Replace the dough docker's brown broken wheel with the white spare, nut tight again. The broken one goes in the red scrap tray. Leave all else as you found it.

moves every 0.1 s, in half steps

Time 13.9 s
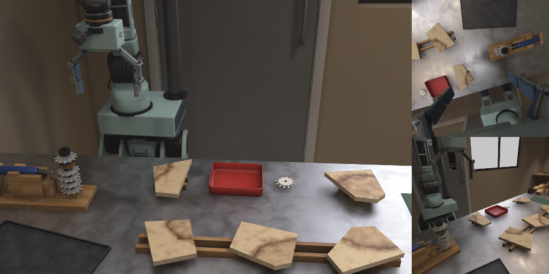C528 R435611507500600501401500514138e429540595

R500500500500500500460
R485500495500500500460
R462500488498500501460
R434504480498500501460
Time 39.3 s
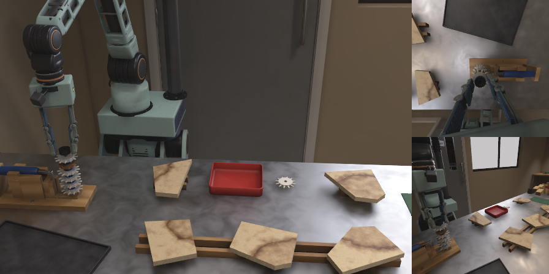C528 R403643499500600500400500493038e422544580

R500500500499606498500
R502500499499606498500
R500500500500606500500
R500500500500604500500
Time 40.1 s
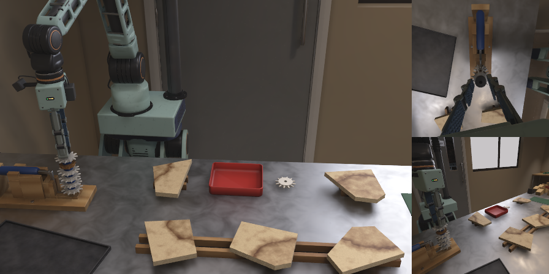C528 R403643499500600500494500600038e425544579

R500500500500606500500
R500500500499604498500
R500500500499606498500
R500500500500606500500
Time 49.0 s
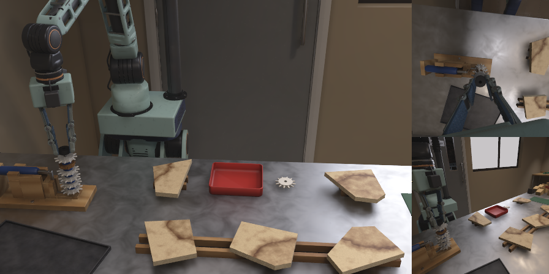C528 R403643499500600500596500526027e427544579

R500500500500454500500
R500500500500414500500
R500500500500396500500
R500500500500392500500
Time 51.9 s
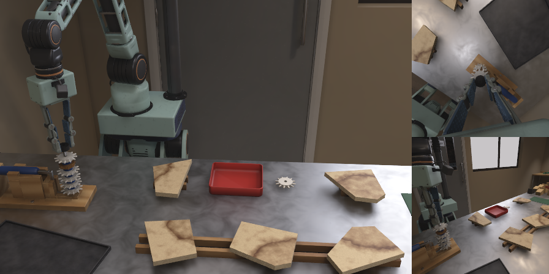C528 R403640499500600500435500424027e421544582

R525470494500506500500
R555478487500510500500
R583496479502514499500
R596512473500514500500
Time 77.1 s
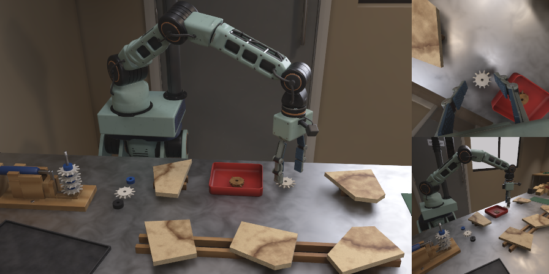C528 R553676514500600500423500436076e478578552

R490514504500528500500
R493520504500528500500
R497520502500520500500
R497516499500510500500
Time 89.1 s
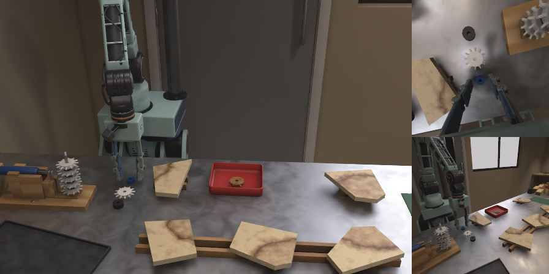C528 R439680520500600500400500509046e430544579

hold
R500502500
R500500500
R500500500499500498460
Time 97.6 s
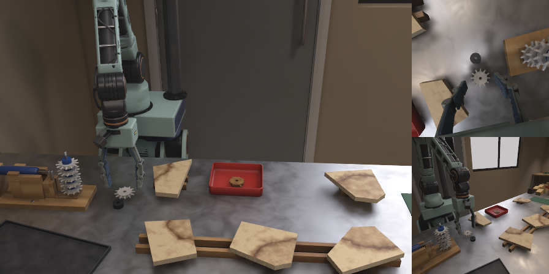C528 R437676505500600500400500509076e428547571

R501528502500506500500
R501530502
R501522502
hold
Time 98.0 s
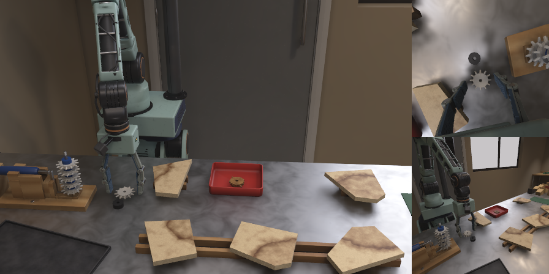C528 R438681506500600500401500511076e428549568

R500504500
hold
R500500500500500500460
R500500500500500500460
R500500500500500500460
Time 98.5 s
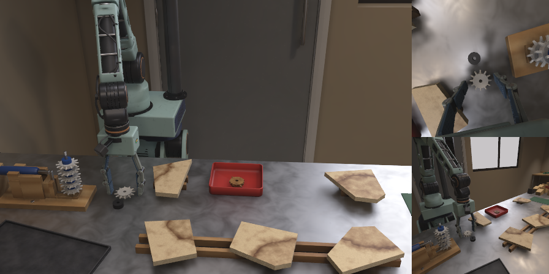C528 R438682506500600500401500511069e428549567

R500500500500500500460
R498500501500500500460
R498500501500500500490
R500500500500500500490
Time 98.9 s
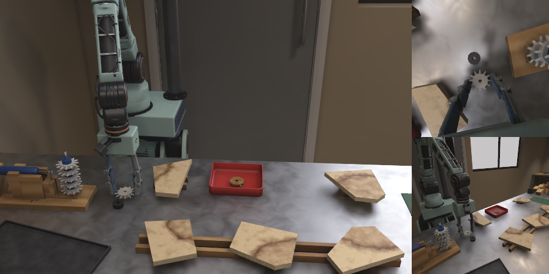C528 R438682506500600500401500511056e428549567

R500500500500500500490
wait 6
R500484500
R500462500
R500434500
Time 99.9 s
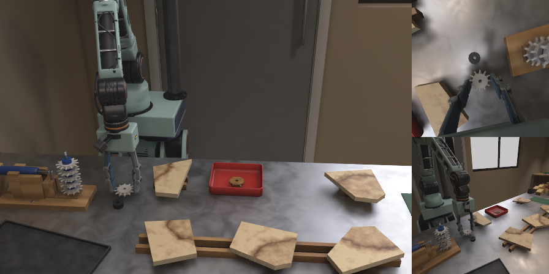C528 R438678506500600500401500511056e428548570

R500412500
R497400499
R492398498
R476402496
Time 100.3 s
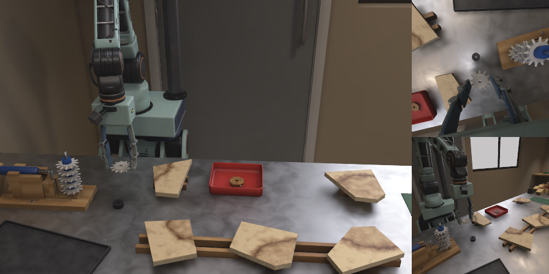C528 R437657505500600500401500511056e428543582

R461410494
R440422490
R422438484
R409462481
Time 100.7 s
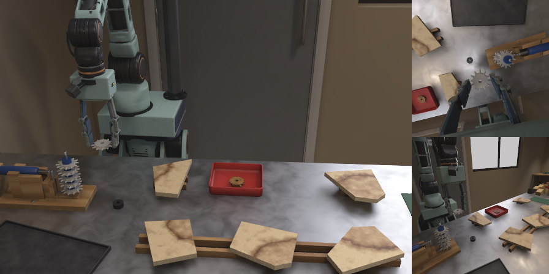C528 R425640504501600500401501511056e427542587

R403482480
R408498484
R421508485
R452518490
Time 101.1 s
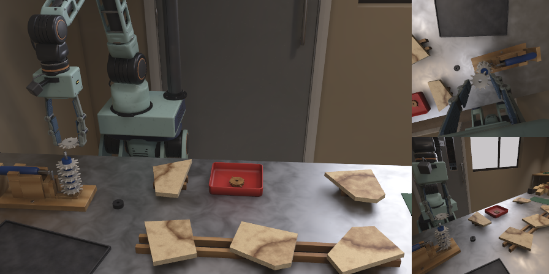C528 R405638500501600500401501511056e423543583

R483522496
R500514500
hold
R500500500
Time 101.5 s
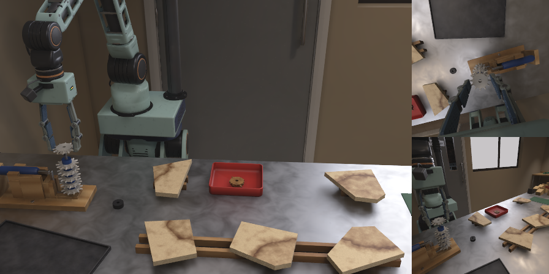C528 R403641500500600500401500511056e422544581

hold
R500502500
R500510500
R500518500
hold
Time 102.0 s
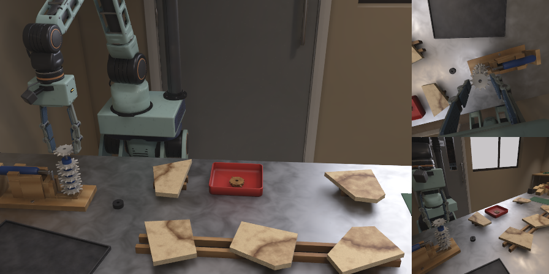C528 R403643500500600500401500511056e422544581

R500504500
hold
hold
R502504499
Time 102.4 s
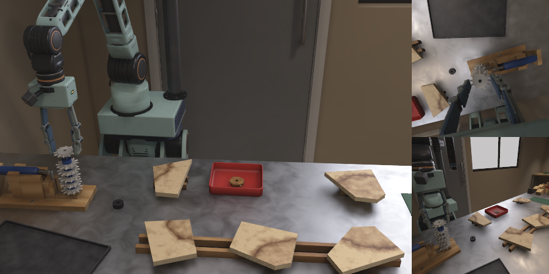C528 R403644500500600500401500511056e422544581

R502508499
R503508501
R503508501
R500506500
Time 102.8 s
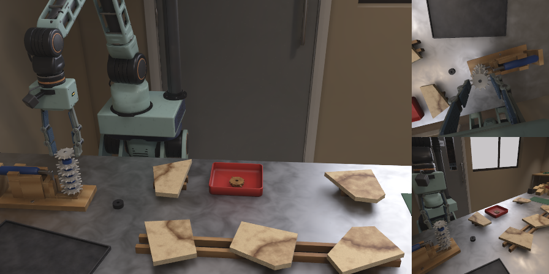C528 R404645500500600500401500511056e422544580

R496506500
hold
R494508501
R497506499
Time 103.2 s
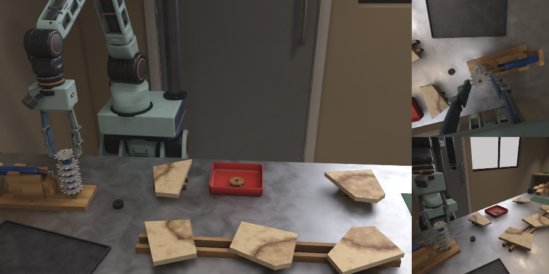C528 R403646500500600500401500511056e421544580

R502502499
hold
hold
hold
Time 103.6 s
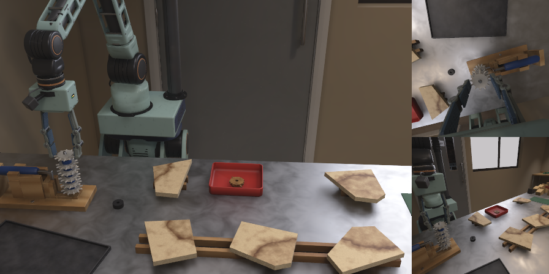C528 R403647499500600500401500511056e421544580

R501506502
R500512500
R500510500
hold
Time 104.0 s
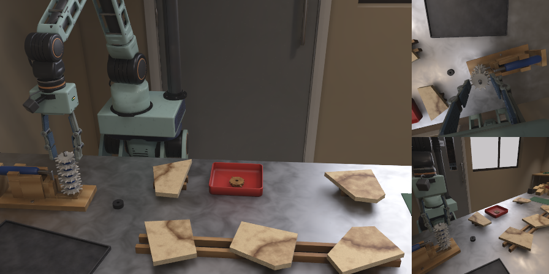C528 R403648499500600500401500511056e421545579

hold
R500500500500500500515
hold
hold
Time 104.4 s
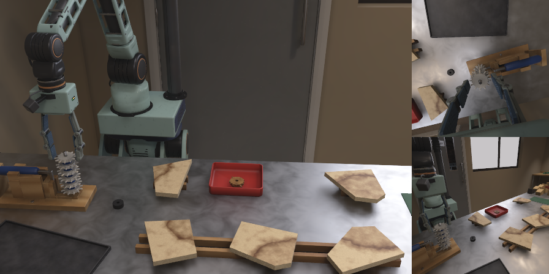C528 R403648500500600500401500511067e421545579

hold
hold
hold
R500490500
R500472500
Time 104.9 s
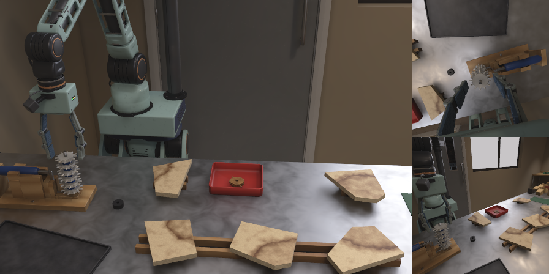C528 R403648500500600500401500511071e421544580

R512454497500496500500
R532448492500488500500
R559458485500478500478
R582484477501472502500
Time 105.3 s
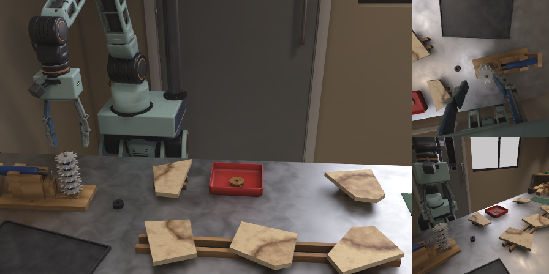C528 R410638498500600500400500503068e423544582

R594508473501470502500
R592528474500470500500
R581548478499468498500
R565570483499468498500
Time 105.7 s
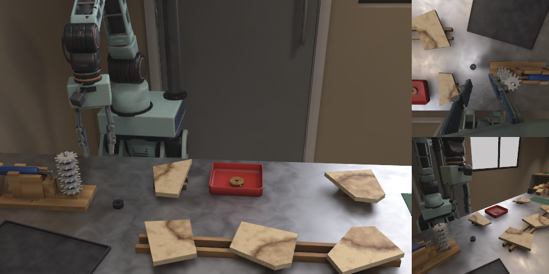C528 R429643492500600500402500479049e426545576

R544588487500468500500
R524596493500468500500
R510596496499470498500
R503590501499472498500
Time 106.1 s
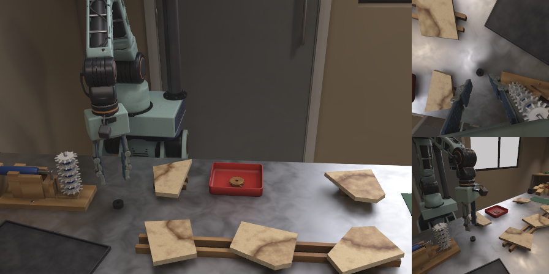C528 R435663490500600500410500457049e426550567

R500570500499478498500
R499544498
R500522500498498501500
R500508500
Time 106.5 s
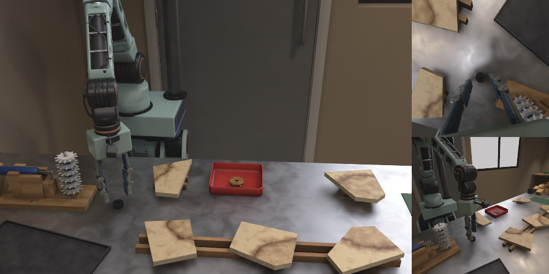C528 R436674490500600500414500448049e425552561

R500500500500500500500
hold
hold
hold
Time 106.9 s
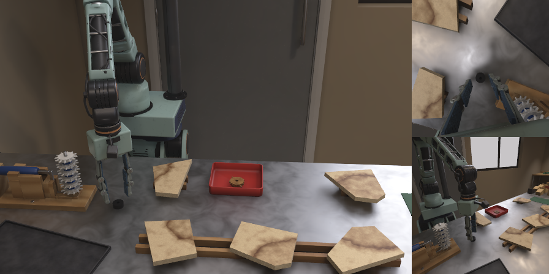C528 R436674490500600500415500448049e425552561

R499516498
R497532499
R498536501
R500524500
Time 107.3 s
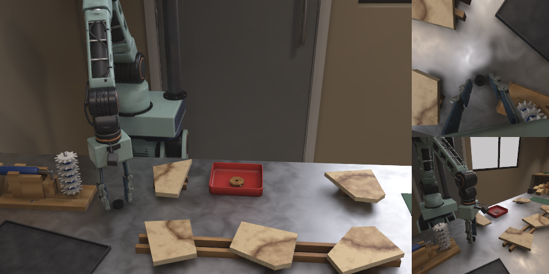C528 R435680490500600500414500448049e425554559

R499514503
R500504500
hold
R500500500500500500460
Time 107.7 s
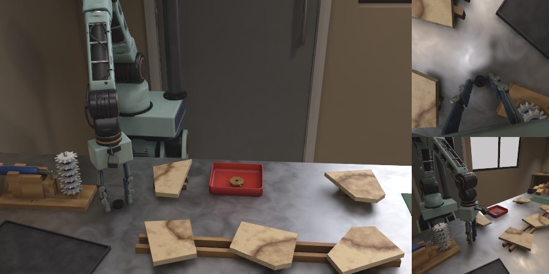C528 R435681490500600500414500448048e425555558

R500500500500500500460
R500500500500500500460
R500500500500500500465
R500500500
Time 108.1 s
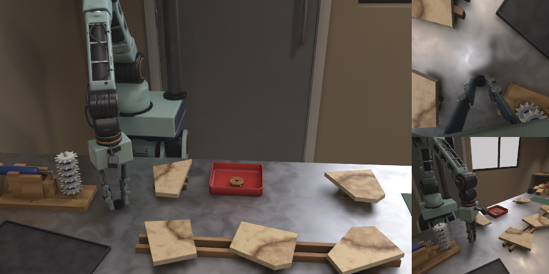C528 R435681490500600500414500448027e425555558

hold
hold
hold
R500484500
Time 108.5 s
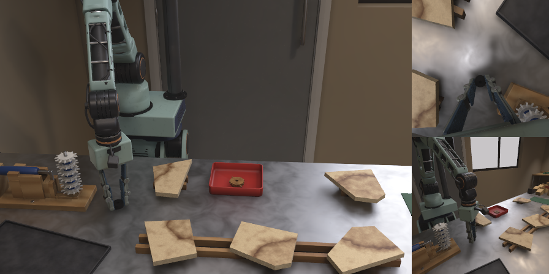C528 R435681490500600500414500448027e425555558

R500462500500498500500
R500434500500492500500
R498414501500486500500
R498400501500482500500
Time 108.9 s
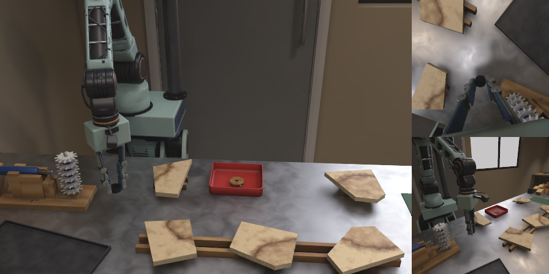C528 R435665490500600499418500442027e425551565

R497398502500478500500
R484400505501478502500
R469408510503478501500
R447422514502478499500
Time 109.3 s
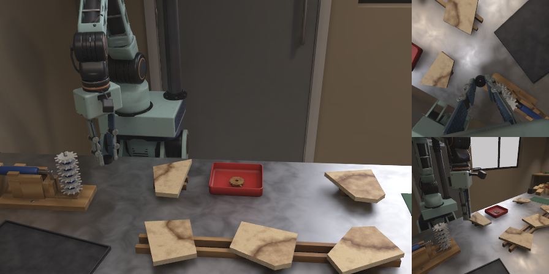C528 R430644492500600500430500429027e425546575

R426440517502478499500
R410462522501478502500
R404482524501478502500
R411500524501480502500
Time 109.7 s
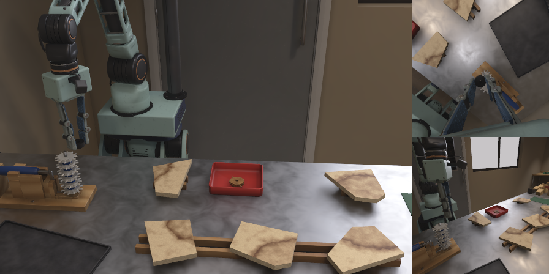C528 R412637497501600500442500419027e422544581

R423510519501480502500
R451518512500482500500
R482522504500486500500
R498514501
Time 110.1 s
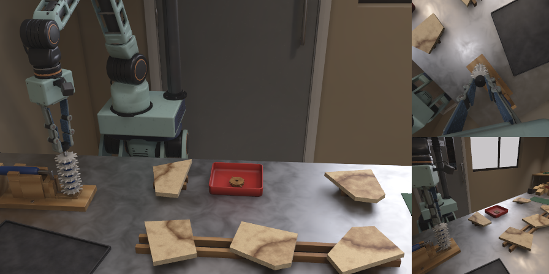C528 R403641499501600500452501412027e419544582

hold
hold
R502510499
R502518499
